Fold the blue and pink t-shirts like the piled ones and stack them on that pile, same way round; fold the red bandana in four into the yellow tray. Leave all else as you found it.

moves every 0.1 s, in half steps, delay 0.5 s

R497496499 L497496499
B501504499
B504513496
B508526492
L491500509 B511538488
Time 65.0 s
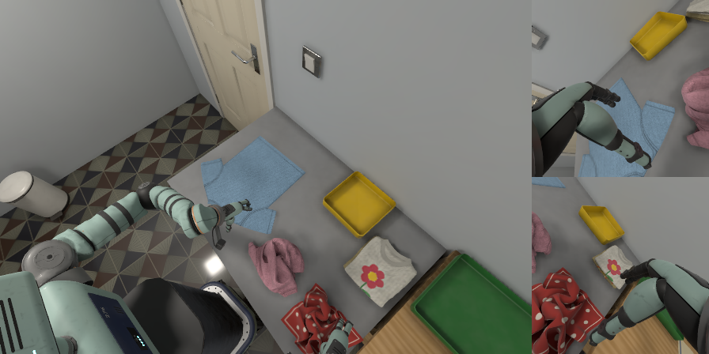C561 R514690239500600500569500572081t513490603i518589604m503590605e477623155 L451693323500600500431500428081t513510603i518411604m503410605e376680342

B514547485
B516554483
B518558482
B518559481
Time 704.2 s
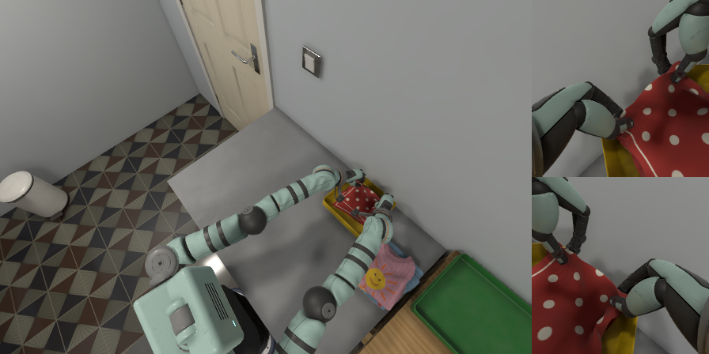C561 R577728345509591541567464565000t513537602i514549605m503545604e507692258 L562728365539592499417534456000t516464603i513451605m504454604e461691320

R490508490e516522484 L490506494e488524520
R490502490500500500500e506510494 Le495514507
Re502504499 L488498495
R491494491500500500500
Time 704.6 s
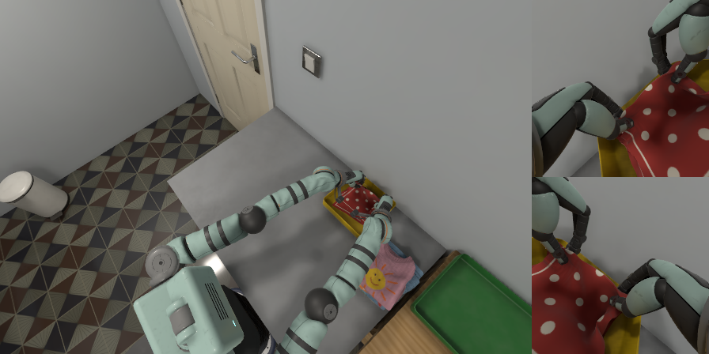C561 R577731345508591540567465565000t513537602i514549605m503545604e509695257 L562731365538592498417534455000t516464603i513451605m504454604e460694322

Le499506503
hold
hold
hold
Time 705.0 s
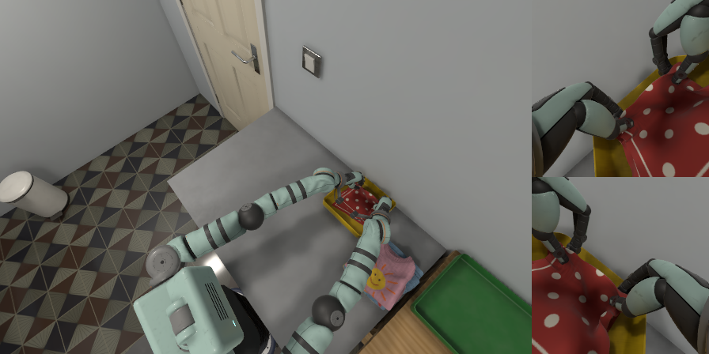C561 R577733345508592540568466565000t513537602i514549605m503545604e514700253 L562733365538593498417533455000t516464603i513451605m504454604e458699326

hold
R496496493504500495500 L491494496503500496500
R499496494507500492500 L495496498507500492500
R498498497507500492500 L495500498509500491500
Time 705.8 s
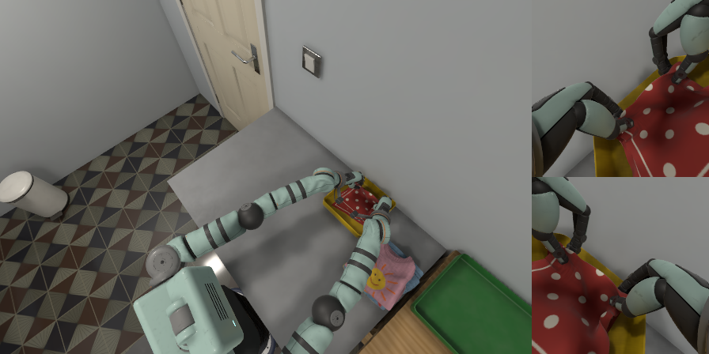C561 R577733345509591540567465565000t513537602i514549605m503545604e514700253 L562733365539592498417534455000t516464603i513451605m504454604e458699327

Rt498482502i502511500m501513500 Lt495517501i503489500m500486501
Rt499481501i502513500m500514500 Lt495517500i502487499m500486500
Rt500490500i501507500m500507500 L493496495t498509500i501493500m500493500
Rt500497500i500501500m500502500 Lt500502500i500498500m500499500
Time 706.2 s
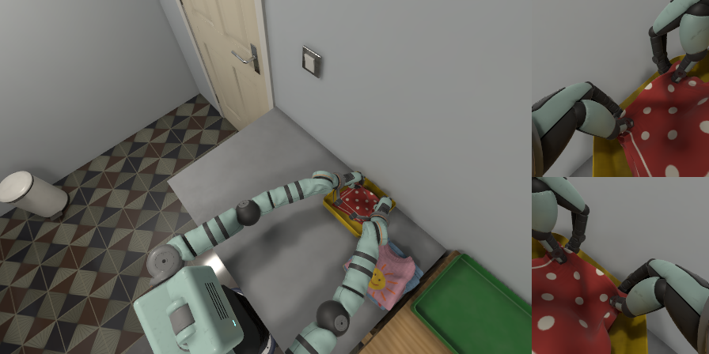C561 R578733346514588545565457563000t513537602i514549605m503545604e517704249 L563733366544590503419541457000t517465603i514451605m504454604e454704332

Rt500501500
L493494495i500501500
R494494494
hold
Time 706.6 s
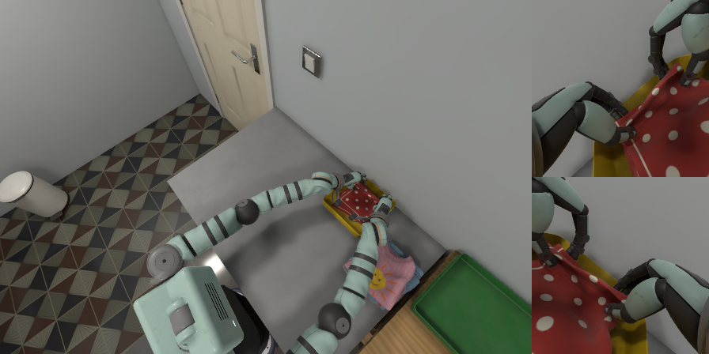C561 R578733346515587546564456563023t512522604i518558605m504557605e518705248 L563733366546589504420543458024t513479604i518442605m504442605e453706333

L493494495
hold
L493496495
hold
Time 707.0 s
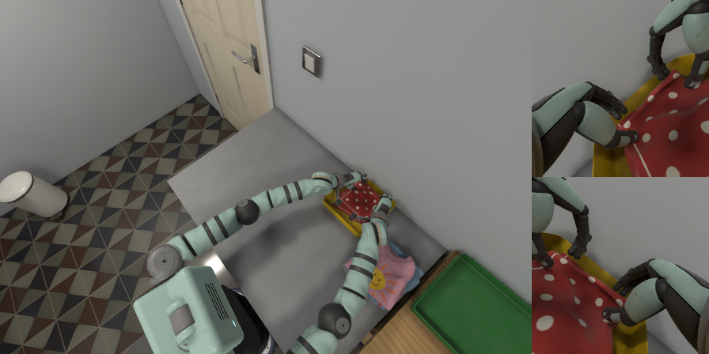C561 R578733346515588546564456563028t513519604i518559605m504560605e517705248 L563733366546589504420543458028t512481604i518440605m504441605e454705332

hold
hold
hold
R493484492 L493484495
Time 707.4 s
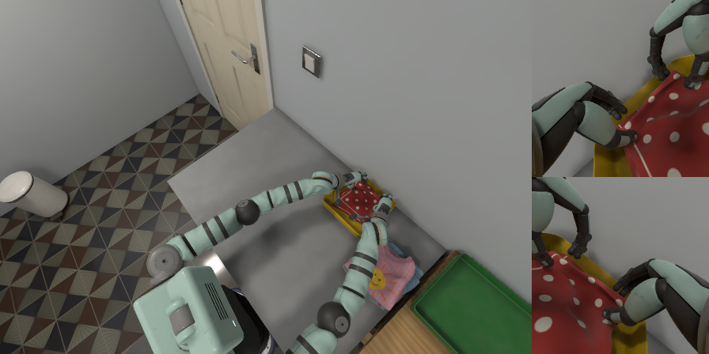C561 R579733346515588546564456563028t513519604i518559605m504560605e517704249 L563733366546589504420543458028t513481604i518441605m504441605e454705332

R493470492t500499500i500501500 L490472494t500501500i500499500m500499500
R491462491 L490462494
R491460491498500501500t500498500i500503500m500502500 L490458494498500501500t500502500i500498500m500498500
R491456491i500502500 L489454492m500498500
R487452489497500502500t500497500i500503500m500503500 L488452491497500504500t500503500i500497500m500497500
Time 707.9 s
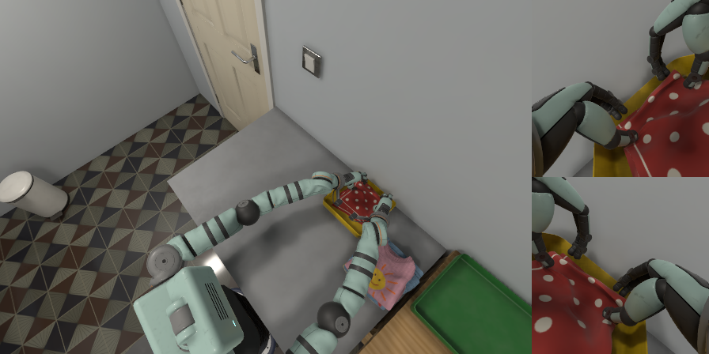C561 R579732346515587546564456563028t513519604i518559605m504560605e517704249 L564732366546589504420543458028t513481604i518441605m504441605e454704332

R483450486497500504500m500503500e510478490 L484452488m500497500
R481452483497500504500t500497500i500502500e514480483 L480450484497500504500t500503500i500497500
R478452480497500504500t500497500i500503500m500503500e515486482 L475454484497500504500t500503500i500497500m500497500
R475454480e514488481 L474454482497500502500
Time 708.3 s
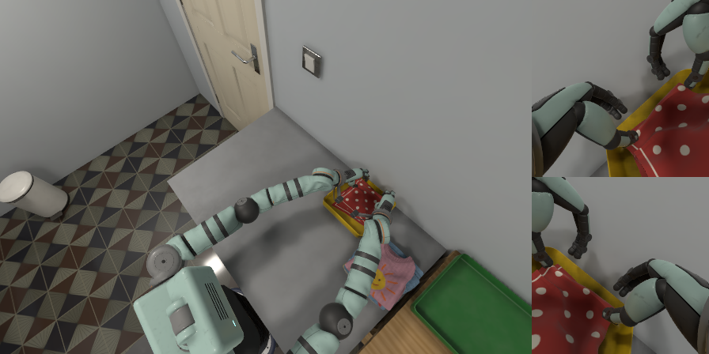C561 R578724346515588545565457563031t513518604i518561605m504561605e518700248 L563724365545589503420542458031t512482604i518439605m504439605e453701334

R475460480497500504500t500497500i500503500m500503500 L475458480497500502500t500503500i500497500m500497500
R475464480 L475462480
R478470480499500503500t500497500i500503500m500503500 L476472481497500504500t501503500i500498500m500498500
R482476485499500503500i500502500m500502500 L481476486
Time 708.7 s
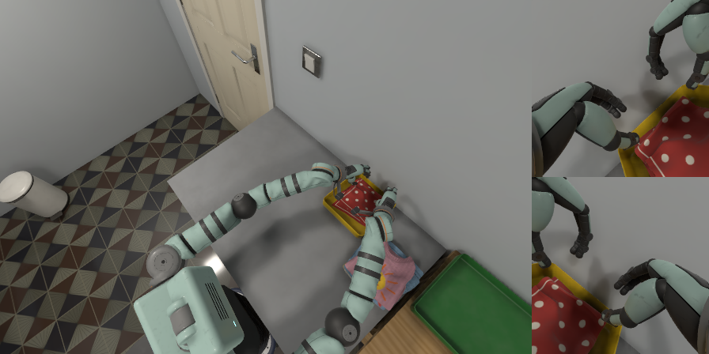C561 R576715344513589543566459564036t512515604i518563605m504564605e521697245 L561715364543590502419539457036t512485604i518436605m504436605e452699336

R488484491 L488484491m500499500
Lt500501500
hold
hold
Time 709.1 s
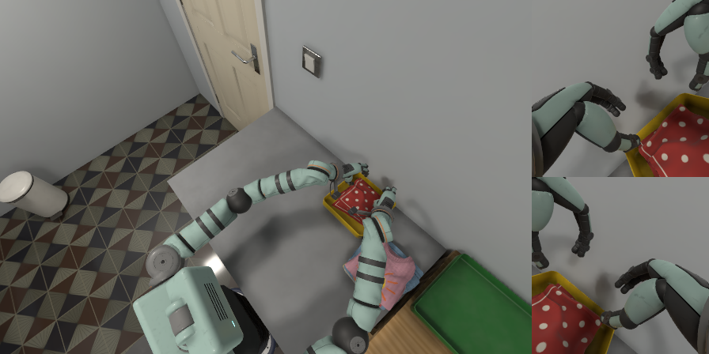C561 R571707340511590542567462564042t512512604i518566605m504567605e525694239 L556707360542591500418537456042t512488604i518433605m504433605e448697341

hold
hold
R494496497
L495498496
hold
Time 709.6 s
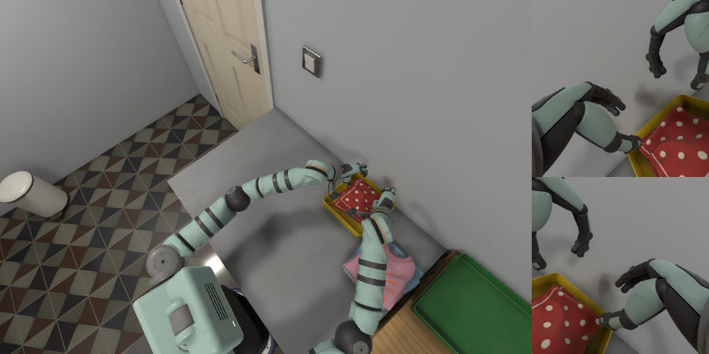C561 R569705339510590542567463564045t512511604i518568605m504568605e526694237 L554705359541591499418536456045t513489604i518432605m504432605e446697342

hold
hold
R496504497498500501500 L498502497
R497512499497500502500 L499510498499500503500
R500520500497500504500 L498520501496500505500
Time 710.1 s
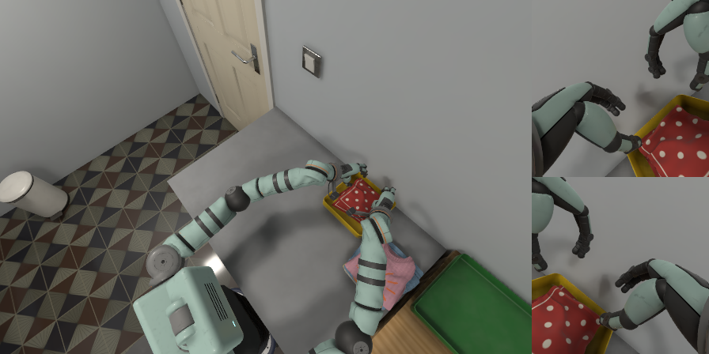C561 R569705339510590542567463564045t512511604i518568605m504568605e526694237 L554705359541591499418536456045t513489604i518432605m504432605e446697342

R502526499497500504500 L498528501496500505500
R500534500496500505500 L500536500496500505500
R500540500495500507500 L500540500495500507500
R500544500493500508500 L500544500495500507500
R500548500493500508500m500499500 L500546500495500507500
